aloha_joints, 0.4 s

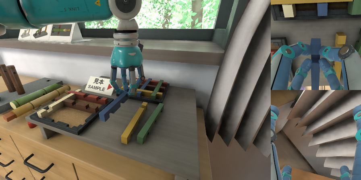R joints 8 -3 4 138 10 -88 81, 456 -246 180, 78 18 -59, 20 -98 -4, 126, tips 0 -73 123, 72 0 123, 0 72 123, -72 0 123. L joints 71 40 -61 95 -104 93 14, 487 144 150, 1 -1 -100, 62 -79 2, 17, tips 0 14 122, 16 0 123, 0 -16 122, -15 0 122. Torso joints 316. Base. Camera 167 26 317, 86 26 -44, 29 -96 0
[1.246, 0.702, -1.070, 1.654, -1.816, 1.626, 0.241, 0.14, 0.000, 0.014, 0.122, 0.016, 0.000, 0.123, 0.000, -0.016, 0.122, -0.015, 0.000, 0.122, 0.138, -0.045, 0.070, 2.414, 0.173, -1.542, 1.422, 1.00, 0.000, -0.073, 0.123, 0.072, 0.000, 0.123, 0.000, 0.072, 0.123, -0.072, 0.000, 0.123, 0.316, 0.000, 0.000, 0.000]

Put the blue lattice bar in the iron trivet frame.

[1.245, 0.714, -1.071, 1.667, -1.808, 1.625, 0.192, 0.02, 0.000, -0.006, 0.109, -0.014, 0.000, 0.101, 0.000, 0.012, 0.103, 0.014, 0.000, 0.101, 0.138, -0.046, 0.070, 2.415, 0.173, -1.542, 1.422, 1.00, 0.000, -0.073, 0.123, 0.072, 0.000, 0.123, 0.000, 0.072, 0.123, -0.072, 0.000, 0.123, 0.316, 0.000, 0.000, 0.000]
